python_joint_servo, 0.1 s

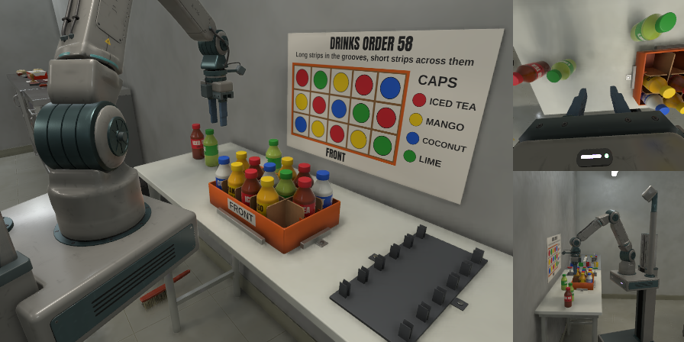R joints -28 28 -19 103 12 51 22, 546 109 186, -1 0 -100, -33 -95 0, 43. Torso joints 533. Base. Camera -226 -519 434, 77 50 -39, 53 -85 -2
arm.servo_j([-0.482, 0.493, -0.339, 1.793, 0.202, 0.898, 0.385])
arm.gripper.move(0.043)
torso.move(0.533)
base.move(0.000, 0.000, 0.000)

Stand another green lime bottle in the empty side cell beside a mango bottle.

arm.servo_j([-0.522, 0.590, -0.317, 1.630, 0.220, 0.957, 0.469])
